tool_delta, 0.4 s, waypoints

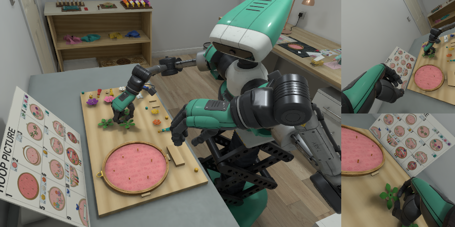R -163 646 756, 0 100 -1, -78 0 -63, 2, tips 18 33 107, 18 57 109, 6 43 66, -10 41 58, -21 40 53. L 63 347 365, -23 97 11, 88 26 -40, 12, tips 15 -33 125, 21 -60 125, 4 -60 126, -12 -61 122, -28 -63 109. Base. Camera 1504, 4 61 79, 100 -6 0

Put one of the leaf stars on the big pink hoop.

R572522476500500498498t500506497i501493496m500501497r500501498l500501498 L499500501500500500501t500500500i500500500m500500500r500500500l500500500 B500501500
